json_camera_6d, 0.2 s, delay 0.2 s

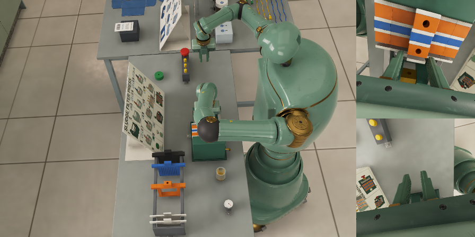R 131 -301 1852, 8 57 82, 100 -6 -6, 20. L 137 7 1723, 8 58 81, -100 5 6, 46. Base. Camera 1584, -7 -58 -81
{"right": {"position": [0.131, -0.301, 1.852], "rotation": [-0.021, -0.820, 0.572, 0.996, -0.065, -0.055], "gripper": 0.020}, "left": {"position": [0.137, 0.007, 1.723], "rotation": [0.006, 0.816, -0.578, -0.997, 0.049, 0.059], "gripper": 0.046}, "base": [0.000, 0.000, 0.000]}

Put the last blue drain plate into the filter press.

{"right": {"position": [0.132, -0.301, 1.852], "rotation": [-0.021, -0.820, 0.572, 0.996, -0.064, -0.055], "gripper": 0.020}, "left": {"position": [0.135, -0.002, 1.707], "rotation": [0.005, 0.817, -0.577, -0.997, 0.049, 0.061], "gripper": 0.046}, "base": [0.000, 0.000, 0.000]}
